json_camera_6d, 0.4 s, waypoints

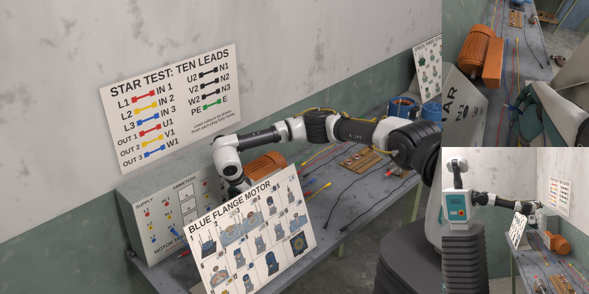R 57 180 1353, -30 70 65, 94 9 34, 0, tips 17 37 106, 19 56 108, 6 45 63, -10 43 55, -22 42 51. Base. Camera 1004, -9 -85 -52
{"arm": {"position": [0.057, 0.180, 1.353], "rotation": [-0.176, -0.709, 0.683, 0.938, 0.089, 0.335], "gripper": 0.000, "thumb": [0.017, 0.037, 0.106], "index": [0.019, 0.056, 0.108], "middle": [0.006, 0.045, 0.063], "ring": [-0.010, 0.043, 0.055], "little": [-0.022, 0.042, 0.051]}, "base": [0.000, 0.000, 0.000]}

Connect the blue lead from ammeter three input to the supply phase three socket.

{"arm": {"position": [0.055, 0.181, 1.357], "rotation": [-0.180, -0.708, 0.683, 0.938, 0.086, 0.336], "gripper": 0.000, "thumb": [0.020, 0.057, 0.093], "index": [0.023, 0.037, 0.095], "middle": [0.006, 0.044, 0.063], "ring": [-0.010, 0.043, 0.056], "little": [-0.022, 0.042, 0.051]}, "base": [0.016, -0.048, 0.197]}
